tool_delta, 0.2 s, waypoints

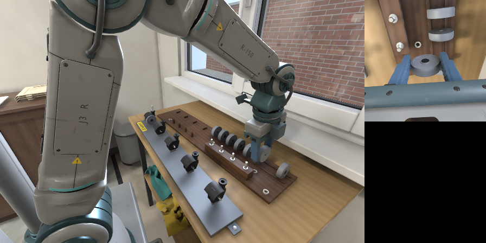R 226 316 392, 12 99 7, 83 -14 54, 49. Camera 407, -1 47 88, 100 3 0

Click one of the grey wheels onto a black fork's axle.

R512449475500500498487
